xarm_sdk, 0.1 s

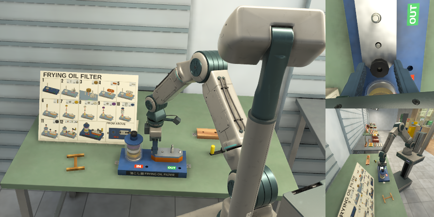R 598 61 85, -1 0 -100, -92 39 1, 43. Base. Camera -513 563 1060, 76 -36 -54, -41 -91 4
arm.set_servo_cartesian([598.1, 60.8, 85.2, 179.6, -0.4, -113.1])
arm.set_gripper_position(331)
base.move(0.0, 0.0, 0.0)

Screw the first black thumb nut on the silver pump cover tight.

arm.set_servo_cartesian([598.1, 60.9, 85.2, 179.6, -0.4, -113.1])
arm.set_gripper_position(189)
